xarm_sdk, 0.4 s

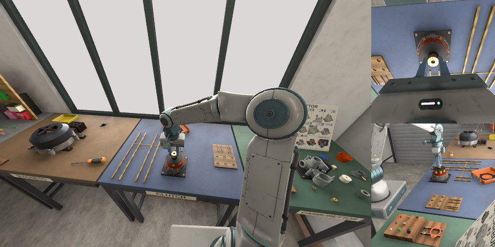R 431 228 111, 0 -1 -100, 5 100 -1, 26. Base. Camera 10 153 618, 80 3 -60, 4 -100 0
arm.set_servo_cartesian([430.6, 227.9, 111.3, -179.4, 0.1, 177.1])
arm.set_gripper_position(201)
base.move(0.0, 0.0, 0.0)

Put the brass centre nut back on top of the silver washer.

arm.set_servo_cartesian([431.6, 227.9, 111.2, -179.8, 0.6, 127.4])
arm.set_gripper_position(129)
